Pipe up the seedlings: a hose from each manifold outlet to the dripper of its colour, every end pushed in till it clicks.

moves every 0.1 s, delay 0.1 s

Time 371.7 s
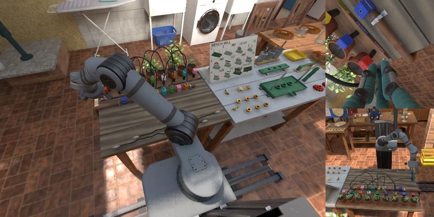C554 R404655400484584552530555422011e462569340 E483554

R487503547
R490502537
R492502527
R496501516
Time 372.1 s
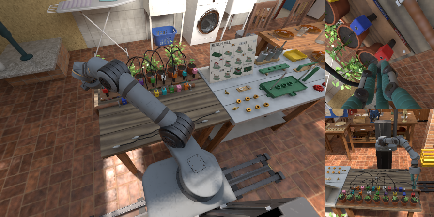C554 R398657418484583554531556423011e457580347 E483554

hold
hold
hold
hold
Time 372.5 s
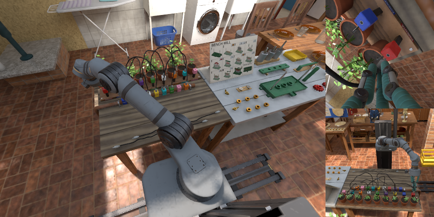C554 R398657421483582554531557424011e457581348 E483554

hold
hold
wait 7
R500504499
R501509497501500500500
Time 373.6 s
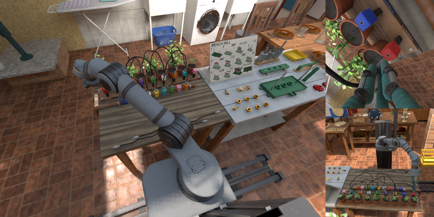C554 R398657421483582554531557424011e457581348 E483554

R500509499
R498506502
R499506502
R500506500
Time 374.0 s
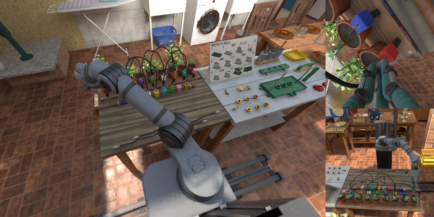C554 R397661420483582555531557424011e456582348 E483554

hold
hold
hold
hold
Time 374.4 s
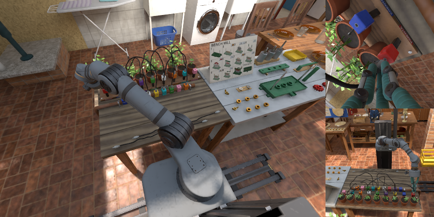C554 R397661421483581556531558425011e456582348 E483554

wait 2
R501508499
R501513499
R501516499
R501519498
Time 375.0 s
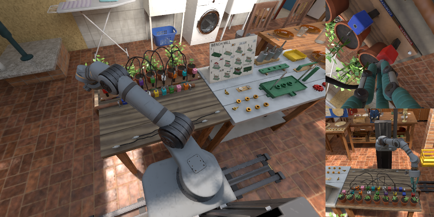C554 R397662421482580557530559425011e455583349 E483554

R502523498
R502525498
R502524498
R502523498
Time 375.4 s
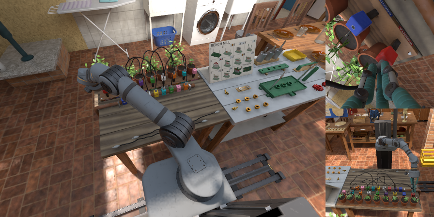C553 R396663421481579558530561427011e455584349 E483554

R501513499
R500504500
R500502500
R500501499
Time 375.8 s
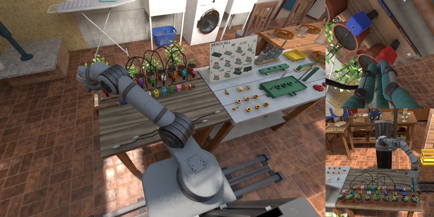C554 R398663420483581555531558424011e456583348 E483554

hold
hold
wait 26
R500500500499500500516
R500499500
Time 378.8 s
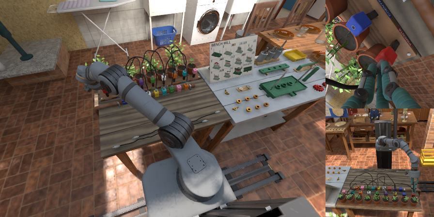C554 R398663420483582555531558424011e456583348 E483554

R500498500
R500495498
R502487492
R505477485
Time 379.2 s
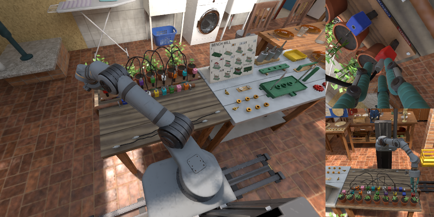C554 R398661418483582555531557424027e457581347 E483554

R508465478
R509457471
R511452465
R513453460500500499500
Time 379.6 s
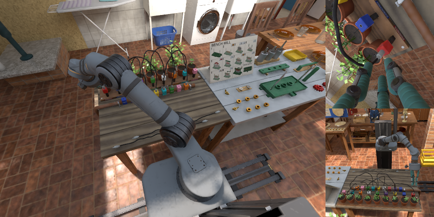C554 R402643407482582555531558424027e464565339 E483554

R522463455499499498500
R532478453498498495494
R546493464495494487500
R555503477491490479500
